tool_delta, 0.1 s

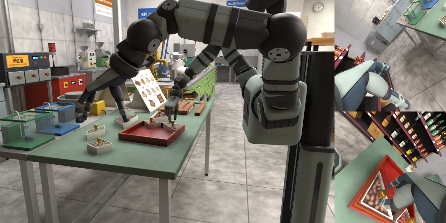R 26 340 1251, 0 100 1, -55 1 -83, 20, tips 12 17 105, 13 62 106, 6 37 60, -8 34 56. L -144 148 562, -1 100 1, 100 1 -8, 81, tips 13 10 103, 18 -89 104, 3 -89 105, -11 -90 102. Base. Camera 411, 0 23 97, 100 0 0

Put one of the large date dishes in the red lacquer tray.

R486488477500500503502t500498500i500501500m500499502r500500500 L500500500
